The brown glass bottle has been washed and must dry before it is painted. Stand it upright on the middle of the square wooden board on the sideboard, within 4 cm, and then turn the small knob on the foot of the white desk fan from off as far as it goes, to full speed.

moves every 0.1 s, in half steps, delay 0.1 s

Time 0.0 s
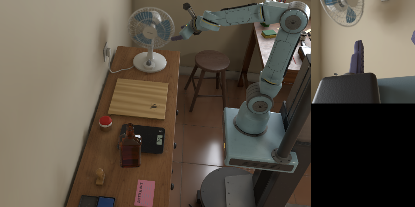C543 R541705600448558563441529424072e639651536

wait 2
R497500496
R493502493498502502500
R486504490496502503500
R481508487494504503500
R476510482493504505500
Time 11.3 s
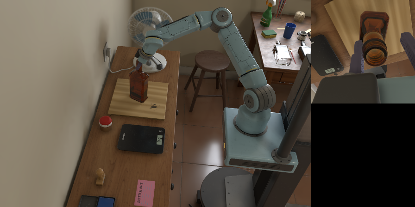C543 R490760592462592511527500596056e587696607

R505492485
R525480483500500502500
R548468485503498506500e549468501
R566464485506496509500e570460503
R572486503507496513500
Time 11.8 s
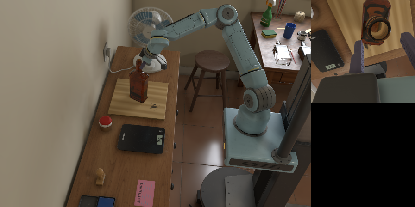C543 R497755588459591512526499597056e592691606

R567522530509496515500
R557552552509494513500
R548562560509494513500e554526538
R541568563506496511500e545538544
R533570565506498511500e537544544
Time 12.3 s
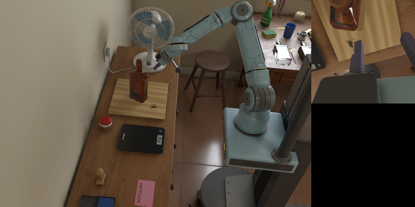C543 R513764599447583517522494597056e611689612

R527568568506498509500e535550542
R526568570506496509500e535558542
R520566572508498509500e533564543
R516566574508498509500e528570541
R511564577506498509500
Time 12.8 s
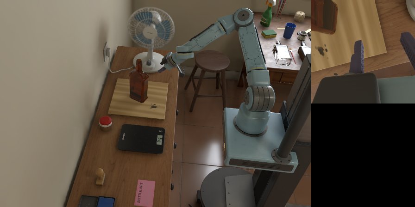C543 R520783618440577520520490597056e620704624

R506562582508498511500
R497556582508498511500
R492550585508498511500
R486542588508498511500
R478532588508498511500
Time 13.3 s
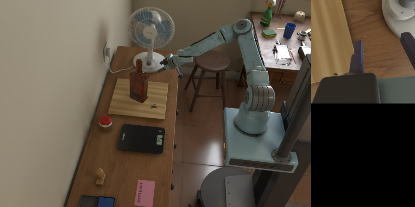C543 R520799641432570524518485597056e626723632

R474520576508498509500
R476506556505498507500
R484500532505500505500
R494498513
hold
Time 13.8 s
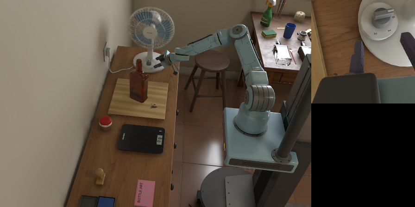C543 R514803656428564526518481596056e624733635

hold
hold
R483502507500500500494
R468504516
R461506522
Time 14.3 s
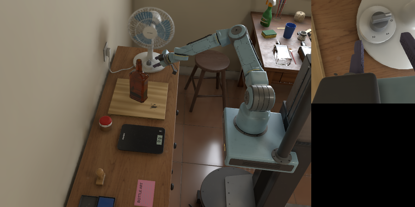C543 R512803657427564526518481596052e622733635

R463506521500500500495
R470504516
R478504512500500500493
R490502510
R498500509
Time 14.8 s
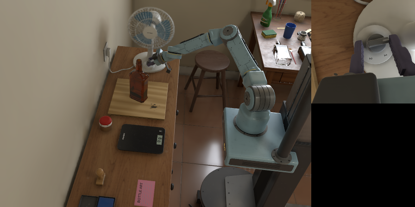C543 R504804662427564526518481596038e612733633

hold
hold
hold
R500500500500500500490
hold
hold
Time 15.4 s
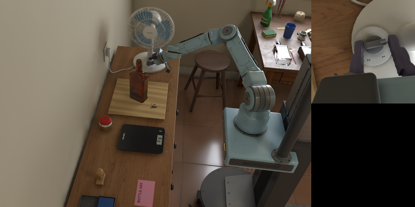C543 R504804663427564526518481596037e611732633

hold
hold
hold
R500502500500506500490
R498502500498516500500
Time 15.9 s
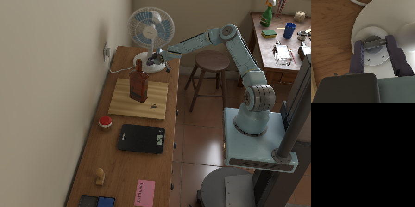C543 R504804663427564526518481597034e611732633

R496500501494524501500
R496502503492530500500
R494502503492534500500
R494504503492536502500
R494504503493536503500
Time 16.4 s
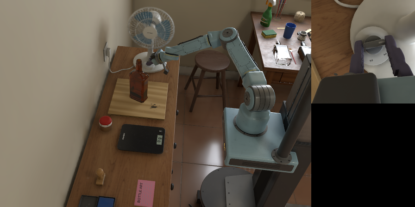C543 R503804664435565539541487590033e611737634

R495504505493536503504
R497504505493536503500
R497504505493536503500
R497504505493536503500
R497504505495536505504
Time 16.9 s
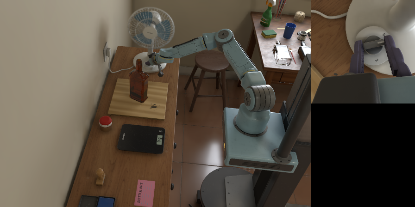C543 R502804665449566555569494572032e604739632

R497504507495536505500
R499504506495536507500
R499504506495536507500
R499502506495536507500e460492483
R499502506496536509500e460488481
